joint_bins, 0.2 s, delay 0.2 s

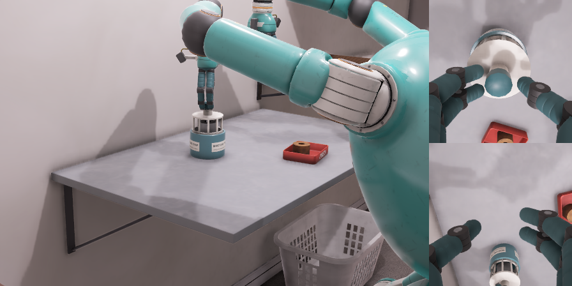R joints 136 66 -79 77 106 -103 -136, 593 -216 954, 1 0 -100, -100 1 -1, 41, tips 0 -30 145, 12 28 147, -12 28 147. L joints 135 39 -83 67 -75 93 -1, 598 15 879, 0 -1 -100, 51 -86 1, 35, tips 0 27 145, 12 -26 147, -12 -25 146. Torso joints 297. Base. Camera -360 1195 1206, 60 -75 -28, -78 -62 2

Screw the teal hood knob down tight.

128 128 128 128 128 128 128 82 128 128 128 128 128 128 128 128 128 128 129 128 130 128 128 129 54 128 125 128 128 132 128 128 132 128 128 128 128 128
